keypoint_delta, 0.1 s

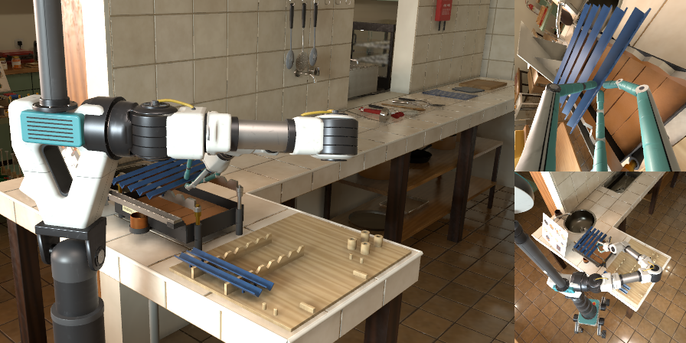R -191 582 1684, -53 63 56, 53 77 -37, 13, tips 0 -14 199, 11 7 199, -10 7 200. Base. Camera 743, 1 31 95, 100 -2 0

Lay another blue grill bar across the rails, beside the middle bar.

R500500500498496502503503498t500500501i502501500m498501500 B500500500
